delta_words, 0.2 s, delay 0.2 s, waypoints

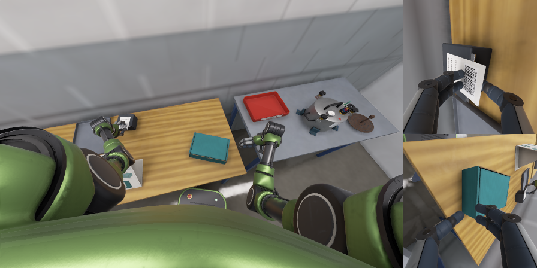R 271 812 338, -67 74 3, -74 -67 4, 20, tips 0 -19 146, 12 18 147, -12 17 147. L -581 871 512, -5 71 70, 5 70 -71, 19, tips 0 18 145, 12 -17 146, -12 -18 147. Base. Camera 952, 0 89 46, 100 0 0

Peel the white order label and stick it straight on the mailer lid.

R right 0 ccw 1 open 1t500500500i500500500m500500500 L right 1 up 5 near 3 close 12t500493500i500507500m500507500 B500501500
